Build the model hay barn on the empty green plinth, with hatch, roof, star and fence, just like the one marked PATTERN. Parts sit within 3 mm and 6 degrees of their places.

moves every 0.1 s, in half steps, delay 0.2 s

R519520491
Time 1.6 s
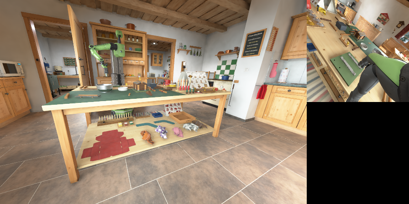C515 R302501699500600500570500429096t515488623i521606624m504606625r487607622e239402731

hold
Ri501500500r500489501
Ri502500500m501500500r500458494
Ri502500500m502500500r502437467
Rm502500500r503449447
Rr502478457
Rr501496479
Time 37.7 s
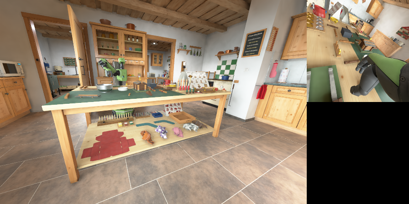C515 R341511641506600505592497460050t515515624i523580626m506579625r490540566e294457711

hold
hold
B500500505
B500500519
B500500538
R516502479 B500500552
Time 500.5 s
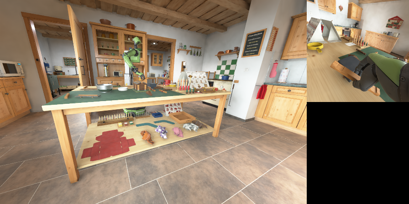C515 R461520662533591526577490437015t515531624i524561625m506562625r490542556e387432700

R410480462511490516500
R408480456505492518500
R409478453501494518500
R418476454499496517500
R428474459498498514500
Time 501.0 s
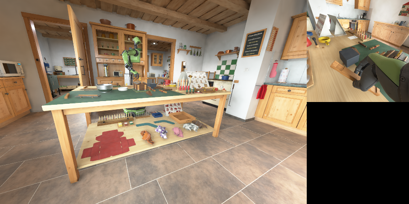C515 R435514653515591539584509447015t515531624i524561625m506562625r490542556e388423697

R444478468500498511500
R461486478499498508500
R480494487500500504500
hold
hold
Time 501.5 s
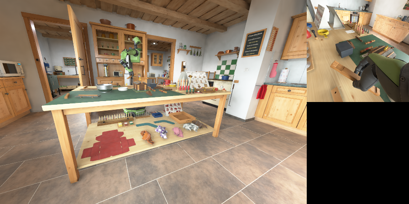C515 R420508646506592538584516449015t515531624i524561625m506562625r490542556e389421696

hold
hold
hold
R500502496
hold
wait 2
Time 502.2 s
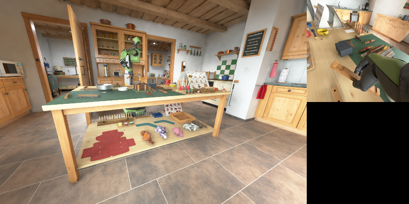C515 R419507645505592539584517448015t515531624i524561625m506562625r490542556e389421696

B500500497
B500500485
B500500468
R495506496t503515495i498490497r500501500 B500500452
B500500440
R495504496 B500500432
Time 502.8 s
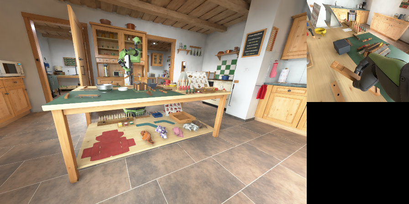C515 R409507644507592538581517444015t515531624i524561625m506562625r490542556e384421697

B500500428
R499504497 B500500429
B500500433
B500500442
B500500455
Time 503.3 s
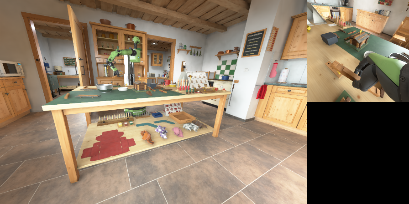C515 R364507647517592535564517425015t516531624i524561625m506561625r490543556e354421704

R514502489 B500500472
R527506484 B500500488
R524506485
hold
hold
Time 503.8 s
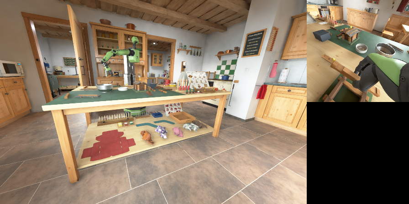C515 R345507653521592533555517418015t516531624i524561625m506561625r490543556e339420710

R494506495
R501506492499500502500
hold
hold
hold
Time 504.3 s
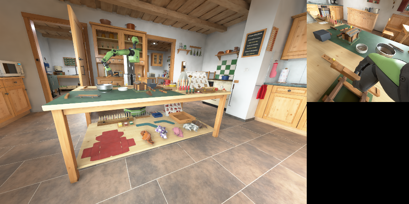C515 R345507653520592533555517419015t516531624i524561625m506561625r490543556e339420710

hold
R501510494
R503518493e491520509
R501524492e492528507
R499522493e492526507
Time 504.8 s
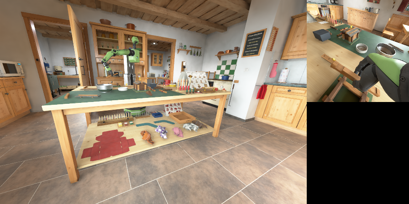C515 R344507653520592533555517418015t516531624i524561625m506561625r490543556e339420710

hold
hold
hold
Rt501516495i498491497m500494498
hold
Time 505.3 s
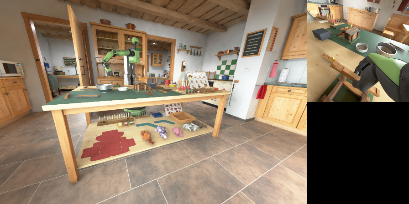C515 R344510653520592533555517418015t516531624i524561625m506561625r490543556e339422710

R499512493
R499520493498502504500
R499532493497506507500
R501542492495510511500
R501552494492512514500
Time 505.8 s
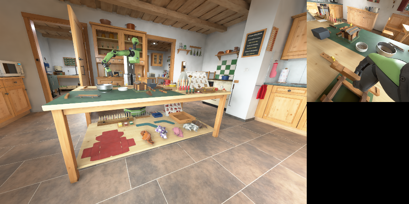C515 R344512653519593532554517418015t515531624i523561625m507561625r490543556e339423710

R500558496490514517500
R499560497487514518500
R499558497486512518500
R500556496485508515500
R502550495482506512500
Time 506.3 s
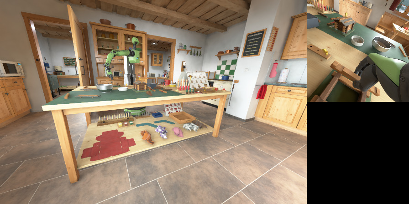C515 R344524653510597522542516411015t515531624i523561625m507561625r490543556e338423711

R503546493483504510500
R504540491485502509500
R506536492489500506500
R507532490491500505500
R507524490494500504500
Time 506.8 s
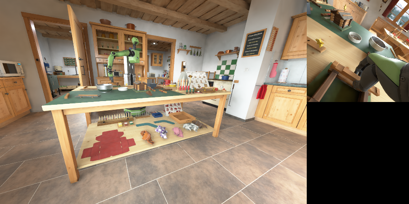C515 R343533654501600507537507407015t515531624i523561625m507561625r490543556e334428716

R505518489
hold
hold
hold
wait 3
R506516487498500499500
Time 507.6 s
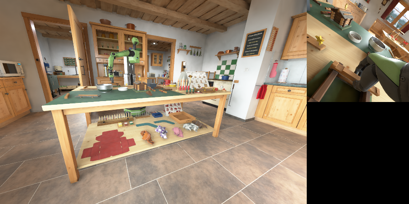C515 R344535654499600504537504407015t515531624i523561625m507561625r490543556e333431718

R510520487496500500500
R510520487
hold
R504514486
hold
hold
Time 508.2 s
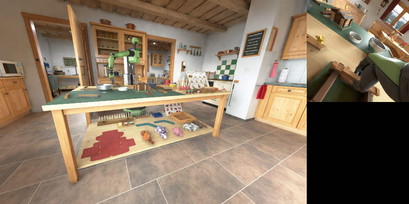C515 R345536654499600502537502407015t515531624i523561625m507561625r490543556e333432719

hold
Rt503516495m499493496
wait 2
R503516488
R505518489499498502500
R505520489497498501500
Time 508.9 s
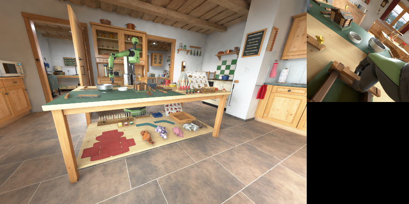C515 R345536654499600502537502407015t515531624i523561625m506561624r490543556e333432719

R504522486496500498500
R502524486
R501522487498500499500
hold
R504516486
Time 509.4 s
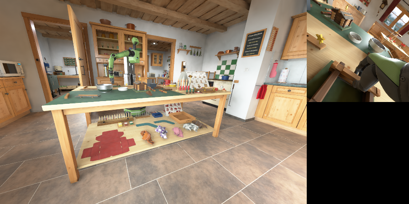C515 R345538654500600499538499407015t515531624i523561625m506561624r490543556e332436721

hold
hold
R504516486500500500500
hold
Rt501516495m500494498
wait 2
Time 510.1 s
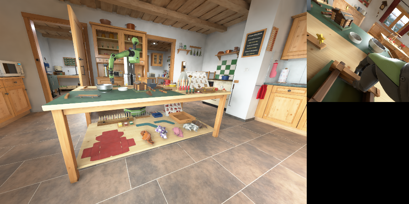C515 R345538654500600499538499407016t515531624i523561626m506561625r490543556e332436721

Rt501508498i499495499m500497499
Rt501500500i500499500m499500500
Rt500498500i500501500m500501500
Rt500497500i500503500m500503500
Rt500497500i500504500m500504500
Rt500494500i500508500m500506500r500499502
Rt500496500m500505500r500498506
Rm500504500r500497507
Rr500498506
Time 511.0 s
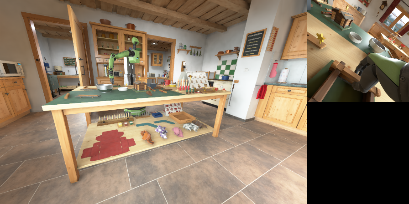C515 R345539654500600499538499407025t515526624i523566626m506566625r490543556e332437721

R502512486r500500504
R502508486502500501500r500500503
R502504486504500502500
R502498486505500502500
R503494484508500501500
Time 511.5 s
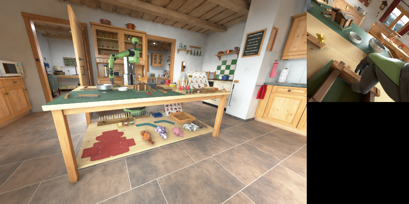C515 R344538654500600499538500407032t515523624i523571626m506570625r490540565e332435721

R503488484512500499500
R503482484514500498500
R502480486518500495500
R502478486519500491500
R501480487519500493500
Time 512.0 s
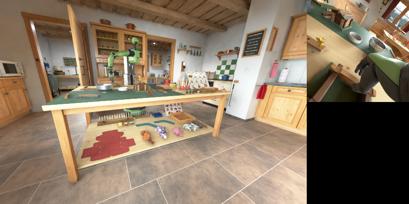C515 R344533654500600507538506408032t515523624i523571626m506570625r490540566e334428716

R502488490513500495500
R501498492508500497500
hold
R502510490
hold
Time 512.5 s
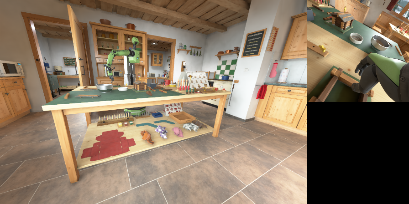C515 R345526654506598520539516409032t515523624i523571626m506570625r490540566e338422711

hold
R511514490499498497500t500491500i500508499m500509500
R525514487498498495500i500509499
R549516485496498489500i500507500
R569516483495496487500
R591514482492494483500
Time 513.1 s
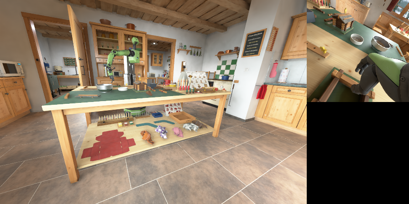C515 R348526653508598519540514409047t515516624i523578625m506578625r490540566e338423711

R603508480490494483500
R610506479489494480500
R612504480487494479500
R616504482487494481500
R617504484483494484500
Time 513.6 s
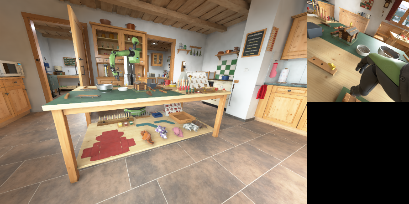C515 R370525652521597513545502411050t515515624i523579625m506579625r490540566e338427712

R619504488481496485500
R623506489480498487500
R626506493478500490500
R626506497478502495500
R628500503478502499500
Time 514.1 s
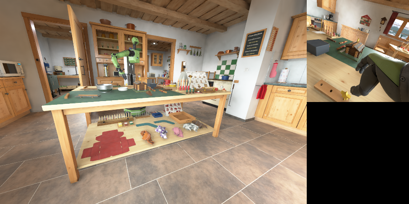C515 R402521652535593497547479414050t515515624i523579625m506579625r490540566e339439716

R630494508479504502500
R629484512481504503500
R623472514485504504500
R615460517489502506500
R605452521490500507500
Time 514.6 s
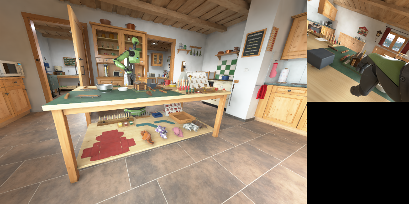C515 R429516659535591479545464418050t515515624i523579625m506579625r490540566e346459724

R594446529493498506500
R587442537493498506500
R581440543495496506500
R578438546495494506500
R570434549495494506500
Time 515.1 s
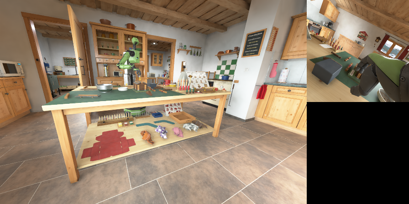C515 R451504670531591471547459421050t515515624i523579625m506579625r490540566e361474730

R565432551497492507500
R559430555497490507500
R555428558497490507500
R551428562498488505500
R546430569499484506500
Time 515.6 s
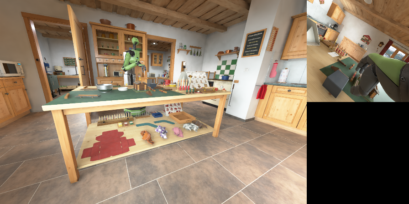C515 R468485684527591469554459427050t515515624i523579625m506579625r490540566e382483736

R538442581500482511500
R530460590504478515500
R519494594512478518500
R511528593516478523500
R501554586520480524500
